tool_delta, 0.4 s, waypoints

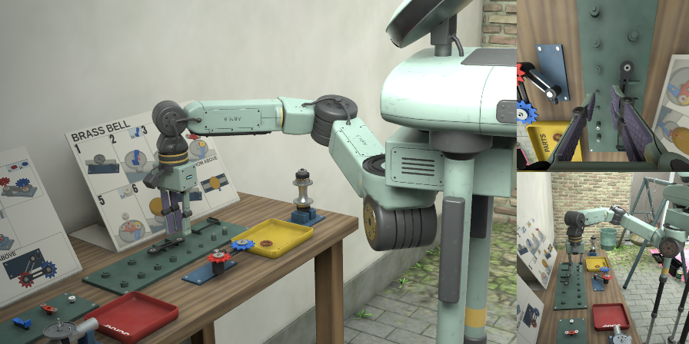R -201 600 1520, 1 100 -1, -78 1 62, 25. Camera 675, -1 30 95, 100 4 0

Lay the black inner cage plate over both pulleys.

R508542519499501509500
